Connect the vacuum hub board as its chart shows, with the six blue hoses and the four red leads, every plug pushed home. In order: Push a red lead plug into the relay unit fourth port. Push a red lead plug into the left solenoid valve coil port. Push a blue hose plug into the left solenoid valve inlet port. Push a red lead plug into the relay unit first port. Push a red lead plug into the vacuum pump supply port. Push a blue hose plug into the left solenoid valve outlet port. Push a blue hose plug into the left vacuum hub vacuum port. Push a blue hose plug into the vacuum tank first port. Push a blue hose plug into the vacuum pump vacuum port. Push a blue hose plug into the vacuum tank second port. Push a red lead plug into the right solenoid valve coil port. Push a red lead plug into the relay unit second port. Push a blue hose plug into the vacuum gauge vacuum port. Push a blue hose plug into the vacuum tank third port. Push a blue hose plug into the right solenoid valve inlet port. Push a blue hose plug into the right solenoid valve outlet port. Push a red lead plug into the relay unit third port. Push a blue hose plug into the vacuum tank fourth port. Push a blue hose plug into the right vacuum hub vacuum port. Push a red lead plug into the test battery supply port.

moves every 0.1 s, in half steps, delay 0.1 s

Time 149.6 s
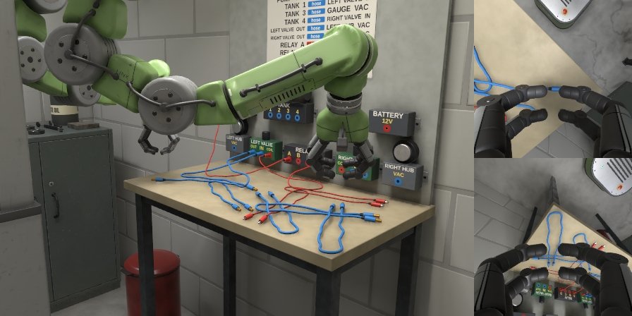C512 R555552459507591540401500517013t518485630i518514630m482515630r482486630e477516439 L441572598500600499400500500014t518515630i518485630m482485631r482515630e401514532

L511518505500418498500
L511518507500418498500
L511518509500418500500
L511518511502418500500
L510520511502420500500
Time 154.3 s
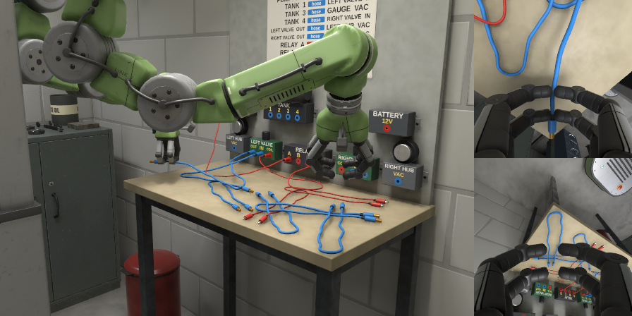C512 R555551459507591540401500517013t518485630i518514630m482515630r482486630e476515439 L447580603500600500490500400000t518508630i518491630m482490630r482509630e406510538

hold
hold
L498498498
hold
B506500500
B516500500
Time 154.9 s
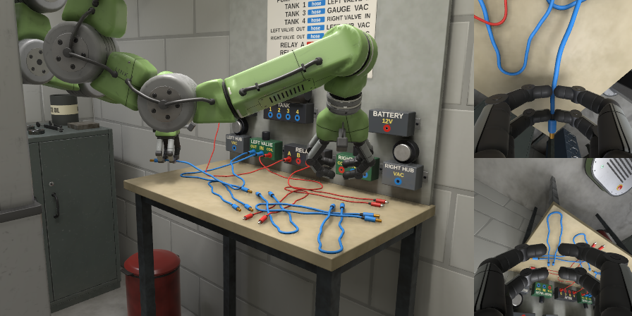C512 R555551459507591540401500517013t518485630i518514630m482515630r482486630e476515439 L447580604500600500490500400001t518508630i518491631m482490630r482509630e406509539

B528500500
B538500500
B546500500
B551500500
B553500500
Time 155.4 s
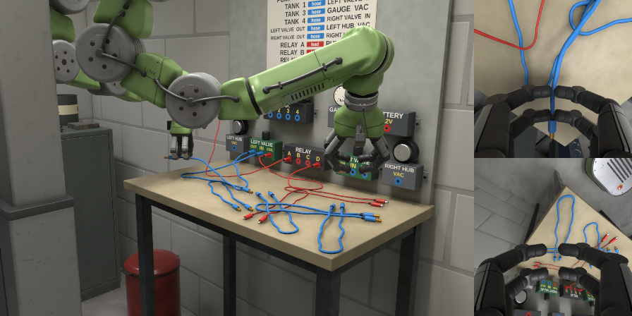C512 R567551472507591540401500517013t518485630i518514630m482515630r482486630e487515450 L459580616500600500490500400001t518508630i518491631m482490630r482509630e417509549

B552500500
B549500500
B542500500
B534500500
B523500500
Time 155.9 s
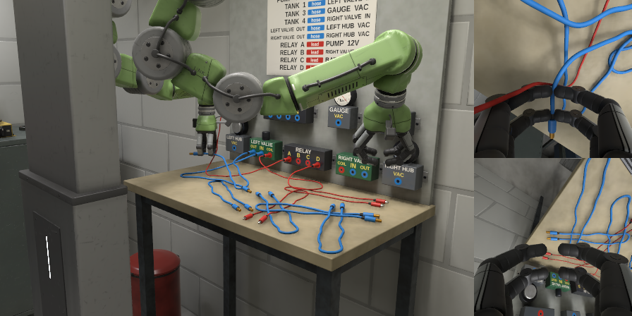C512 R585552490507591540401500517013t518485630i518514630m482515630r482486630e505515468 L478581634500600500490500400001t518508630i518491631m482490630r482509630e435509567

B512500500
hold
hold
hold
hold
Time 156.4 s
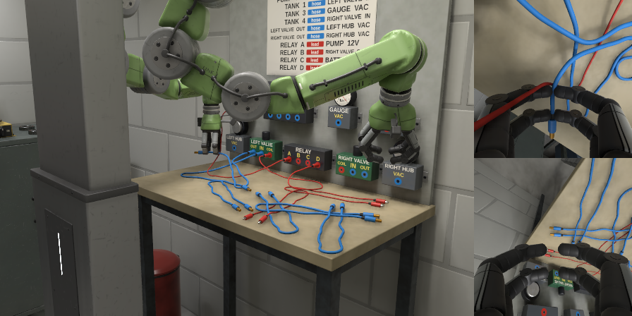C512 R588551492507591540402500517013t518485630i518514630m482515630r482486630e509515472 L480580636500600500490500400001t518508630i518491631m482490630r482509630e439509571

hold
hold
hold
hold
hold
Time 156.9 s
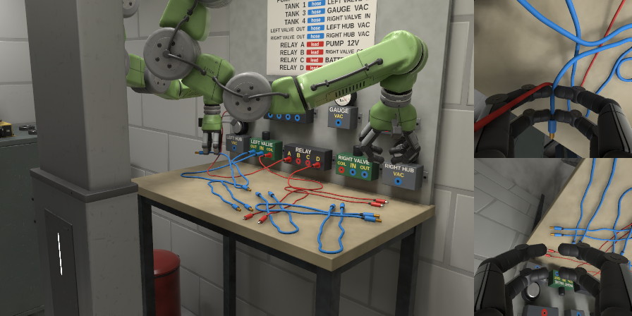C512 R589552493507591540401500517013t518485630i518514630m482515630r482486630e510515473 L481580637500600500490500400001t518508630i518491631m482490630r482509630e440509572

L496468499
L498436500
L500404500t500492495i500514492m500512493r500488493
L500384500t500490494i500516490m500515492r500486492e503464504
Re502500500 L500372500500504500500t500488493i500518488m500517490r500484490e507476509
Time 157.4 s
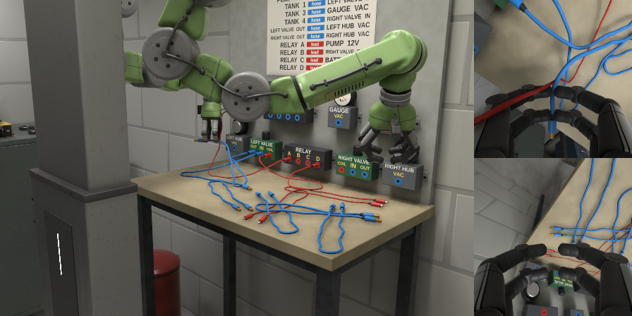C512 R588551492507591540401500517013t518485630i518514630m482515630r482486630e510515472 L481566637500600500490500400000t518508630i518492631m482490630r482509630e439505571

Re500498500 L501372504502512502500t500487491i500520486m500519488r500482488e512484515
L504394512510536501500t500485489i500522483m500521485r500480485
L506424517516560502500t500484488i500524481m500523483r500478483
L507460521518572500500
L507486523520576497500m500522484r500478484
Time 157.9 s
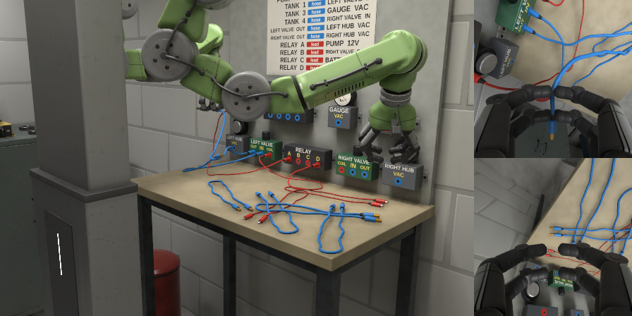C512 R588551492507591540401500517013t518485630i518514630m482515630r482486630e510515472 L482540640501600509461509408000t518507630i518492630m482491629r482509629e441501572

L505500526519578493500i500524482
L503504526519578491500
L501512524517578488500
L499524520513580488500
L494542515509580491500
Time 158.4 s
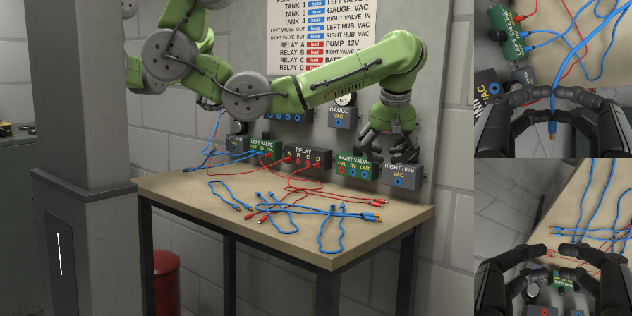C512 R588552492507591540401500517013t518485630i518514630m482515630r482486630e510515472 L484542646518597519413525457000t518507630i518492630m482491629r482508629e438510572

L491562509505580493500
L489582506501580496500
L488592502502580498500
L486598502502580498500
L486598504500580500500
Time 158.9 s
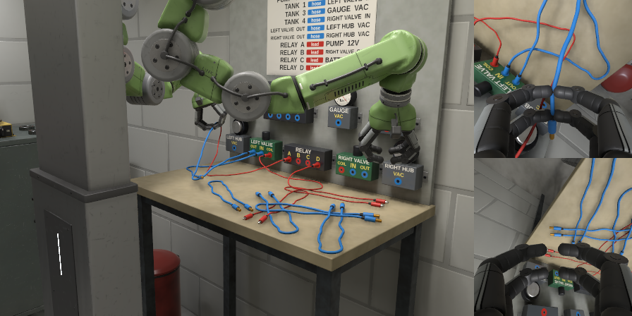C512 R588551492507591540401500517013t518485630i518514630m482515630r482486630e510515473 L482561648531595503408529524000t518507630i518492630m482491629r482508629e435518576

L493596511500576500500
L505590520502570500500
L522566527502548500500
L532536532502522500500
L525512523502506500500t500484489
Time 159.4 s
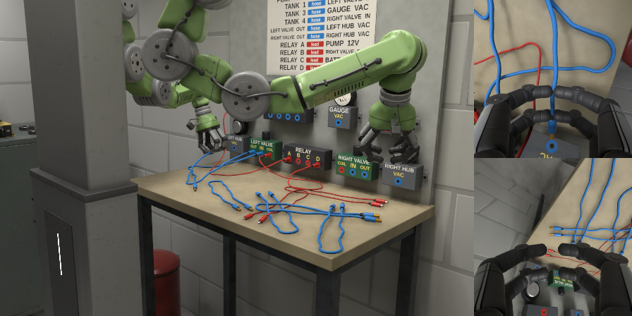C512 R588551493507591540402500517013t518485630i518514630m482515630r482486630e510515472 L484583653528595485435530570000t518507630i518492630m482491629r482508629e438520588

hold
Lt500486490i500522484m500521486r500480486
Lt500489493i500517489m500515491r500485491
Lt500493496i500512493m500510495r500490495
Lm500511494
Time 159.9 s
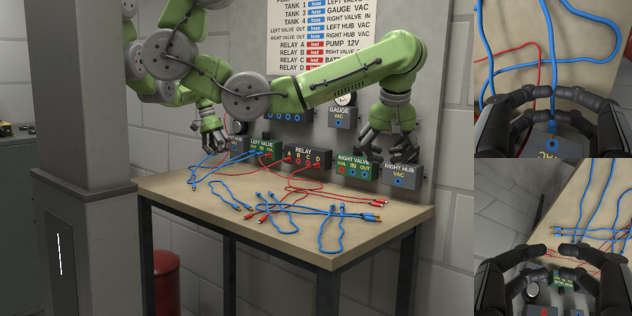C512 R588551492507591540402500517013t518485630i518514630m482515630r482486630e509515472 L486584655528595485436530570000t518508630i518492631m482491630r482509630e441518592

Lt500492495i500513492
Re500490500 L500498500r500489493e502486502
L503498504502500502500
L507498507
L509500507
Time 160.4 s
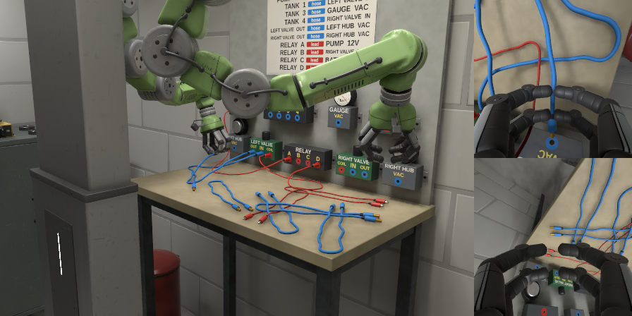C512 R588551492507591540401500517013t518485630i518514630m482515630r482486630e509513473 L486584655527595486435529571000t518508631i518492631m482490630r482509630e441516592

L511496511
L511498509
L509498509
L507496507
hold
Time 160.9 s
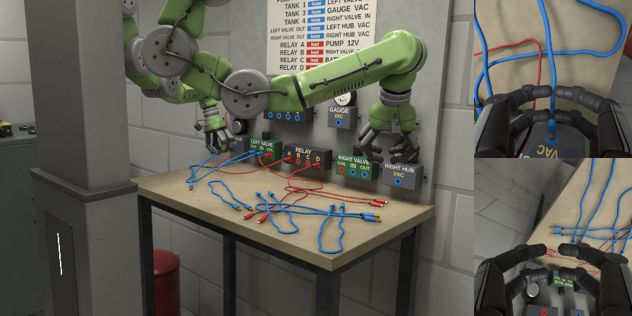C512 R588551493507591540401500517013t518485630i518514630m482515630r482486630e509513473 L489584658527595486435529571000t518508631i518492631m482490630r482509630e443514595

L503494504504500497500
L505492505505500495500t500490494i500515491m500514492r500487492
L505492505t500491494i500514491m500513492r500488492
Lt500489493i500516489m500515491r500486491
R500500500 Lt500488492i500519487m500517489r500483489
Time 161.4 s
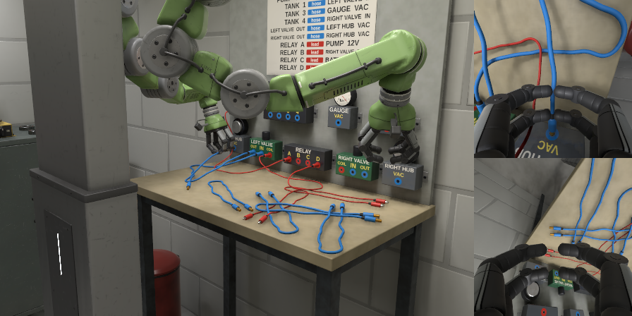C512 R588551492507591540401500517013t518485630i518514630m482515630r482486630e509513473 L490583659529595488436528571000t518508631i518491631m482490630r482509630e443514595

Lt500486491i500521486m500519487r500481487
Lt500485489i500523483m500521485r500479485
L503492504502500498500t500484488i500525481m500523483r500477483
L507488507503500496500
L511486509505500495500m500523483
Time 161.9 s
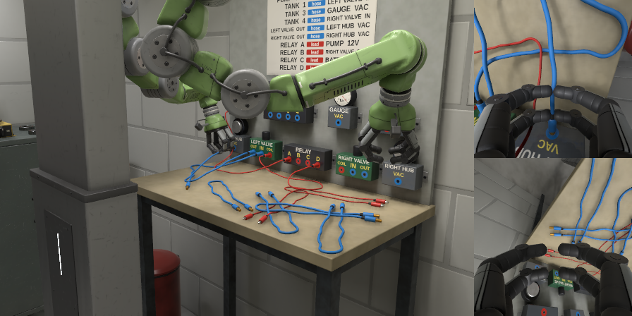C512 R588551493507591540401500517013t518485630i518514630m482515630r482486630e509513473 L490583659529595488436529571000t518507630i518492631m482491630r482509630e443514595

L516484512505500495500
L518482518
L523480523
L528478527
L530476528r500477482
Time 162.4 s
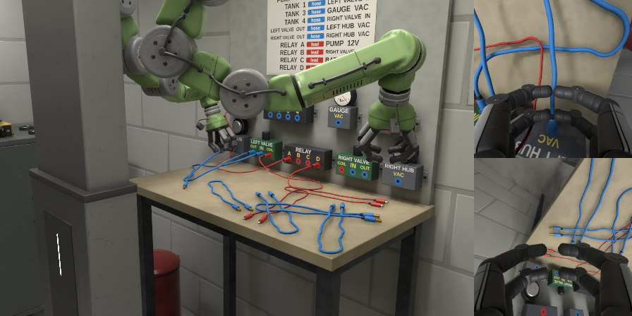C512 R588551492507591540401500517013t518485630i518514630m482515630r482486630e509513473 L492583660530595489436529572000t518507630i518492631m482491630r482509631e444513597

L532472532
L526476527
L517482518
L507488509
L500492500
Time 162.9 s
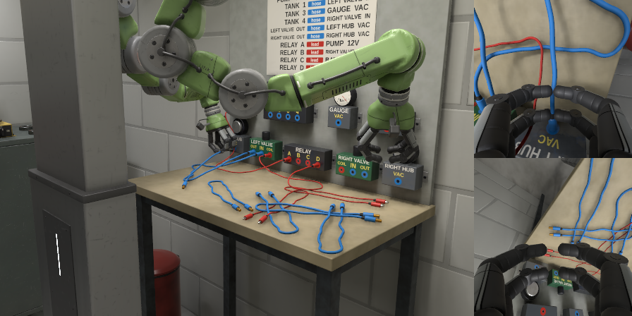C512 R587551492507591540401500517013t518485630i518514630m482515630r482486630e509513472 L492583660530595489436528572000t518507630i518492631m482491631r482509631e444512598

L500494498
hold
hold
L500492500
Lt500488491i500519486m500518487r500482486
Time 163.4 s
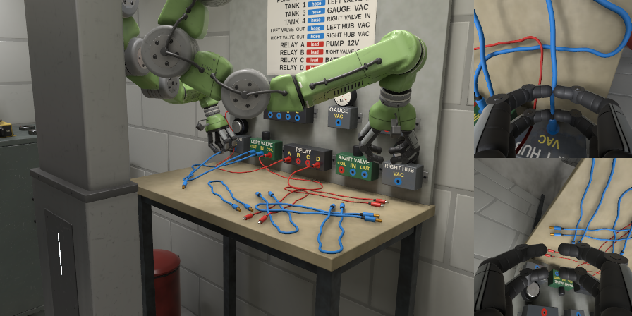C512 R588551493507591540402500517013t518485630i518514630m482515630r482486630e509513473 L492583660531595490436528572000t518507630i518492631m482491630r482509631e443514595

L500490500t500498497i500506495m500506495r500494495
L496484497t500506500i500495499m500496500r500504499
L483466490t500507500i500493500m500494500r500506499
L467446478502500500500t500507501i500493501m500493501
L452426458503500508500t500503501i500496501m500496501
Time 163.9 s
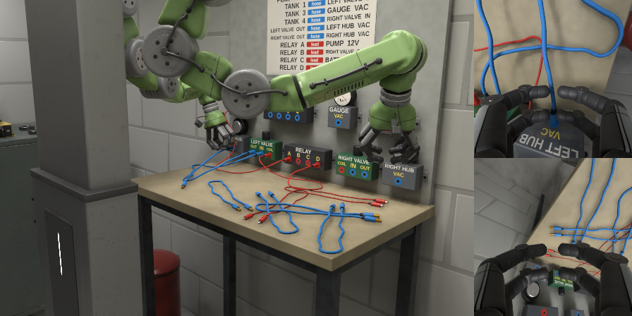C512 R588552493507591540402500517013t518485630i518514630m482515630r482486630e509513472 L490578660531595491436528572011t518514630i518487630m482487630r482513630e442514594

L447410447504498518500i500499500m500498500
L457392451505498522500t500499500r500500501
L475382461505498522500
L491388461502500518500
L502412451500500514500m500501500
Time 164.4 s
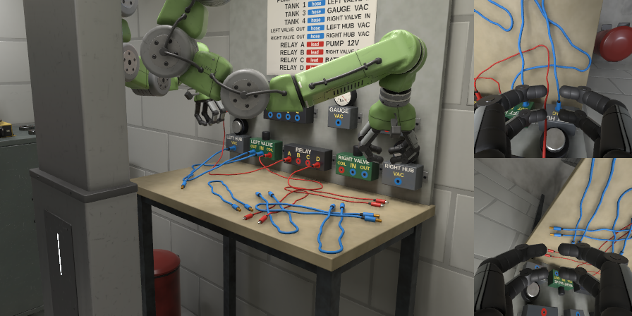C512 R588551492507591540402500517013t518485630i518514630m482515630r482486630e509513473 L480552649518598497432514572014t518515631i518485631m482485631r482515631e439511583

L513476428502500512500
L519536403502500514500
L522568388502500516500
L520568390502500516500
L514558407502500514500
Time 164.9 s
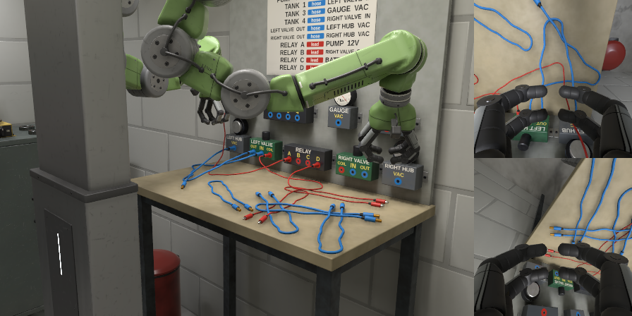C512 R588551492507591540401500517013t518485630i518514630m482515630r482486630e509513473 L484554627506600500431504572014t518515631i518485631m482485630r482515631e438511569

L507542430501500510500
L501522464
L498508488
hold
hold
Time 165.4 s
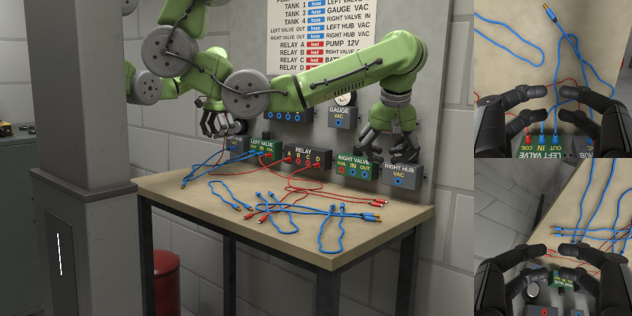C512 R588552492507591540401500517013t518485630i518514630m482515630r482486630e509513473 L486561615500600501430499572014t518515631i518485631m482485630r482515631e436516559

B499500500
B492500500
B478500500
B462500500
B449500500
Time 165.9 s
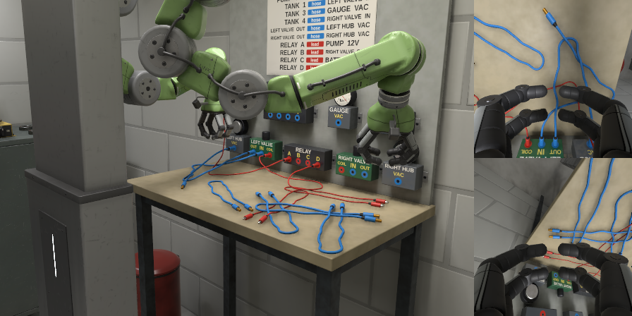C512 R586552490506592540401499517013t518485630i518514630m482515630r482486630e507513470 L484562613499600500431499572014t518515631i518485631m482485630r482515631e433516557

B442500500
B441500501
B446500501
B456500500
B470500500
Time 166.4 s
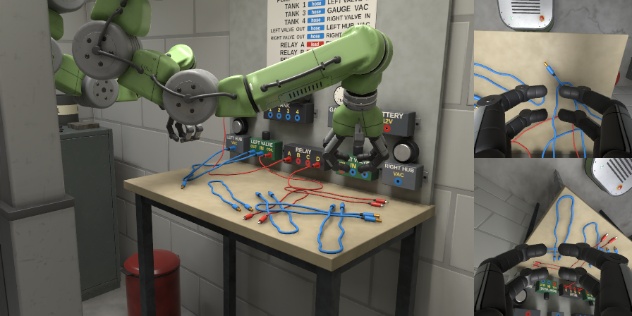C512 R563551467508591541401500517013t518485630i518514630m482515630r482486630e487513450 L460560590500600501430499572014t518515631i518485631m482485630r482515631e413516537

L509506509 B486500500
hold
hold
hold
hold
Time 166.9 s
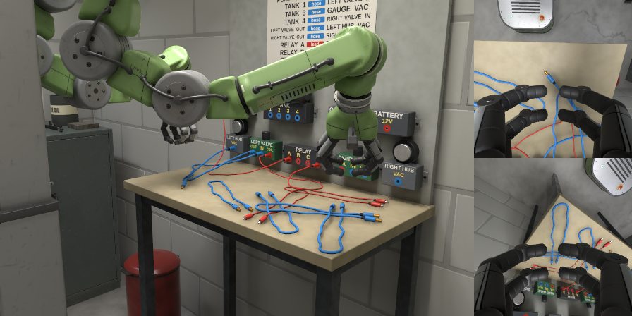C512 R561552465507591540401500517013t518485630i518514630m482515630r482486630e481513445 L458561588500600500430499572014t518515631i518485631m482485630r482515631e408516532

hold
hold
hold
hold
hold
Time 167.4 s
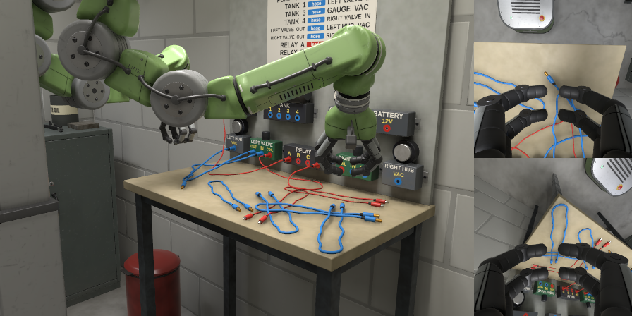C512 R560551464507591540401500517013t518485630i518514630m482515630r482486630e481513445 L457561587500600501430499572014t518515631i518485631m482485630r482515631e407516531

hold
L520502517500484500500
L545504534498464500500
L572508555496444503500
L588512569496432503500
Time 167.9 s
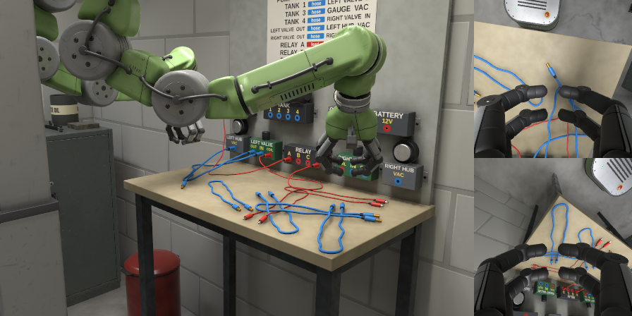C512 R560551465507591540401500517013t518485630i518514630m482515630r482486630e481513445 L464562592499600499420500559014t518515631i518485631m482485630r482515631e412514536

L595512574496424501500
L590510571496422501500
L579508560496420499500
L569506551496420499500
L556506543496420497500
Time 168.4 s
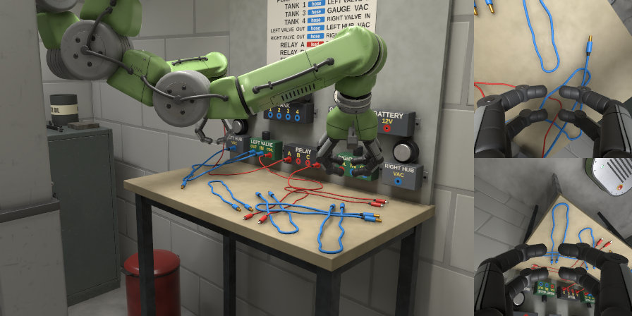C512 R560552465507591540401500517013t518485630i518514630m482515630r482486630e481513445 L486566610499600493400499496014t518515631i518485631m482485630r482515631e432502557

Re502498500 L545504536497420496500e536466544
L534506526495420495500
L525506521495420495500
L514504516495422493500
L508504511497422492500
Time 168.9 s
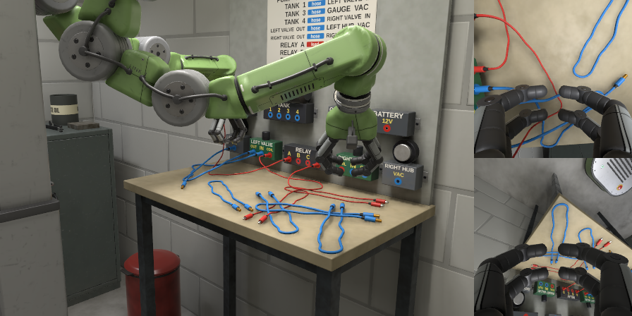C512 R560552465507591540401500517013t518485630i518514630m482515630r482486630e481513445 L496567619508599490427499432014t518515631i518485631m482485630r482515631e440493567

L503502508497422492500
L501502506497422492500
L497504506499422492500
L493506505499422492500
L486510498501424492500
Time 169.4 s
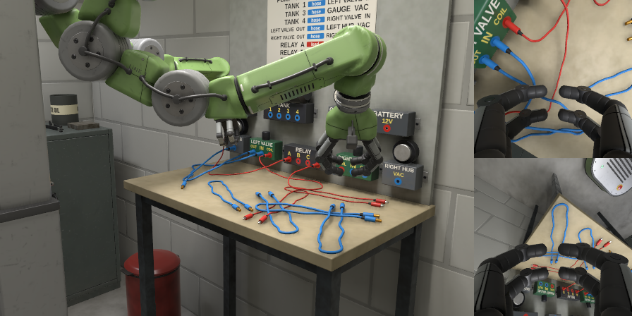C512 R560552465507591540401500517013t518485630i518514630m482515630r482486630e481513445 L498568621519598498488500401014t518515631i518485631m482485630r482515631e436494565

L477514491501426492500
L465518482501426492500
L456520476503428494500
L447526467503430496500
L442528459503432496500
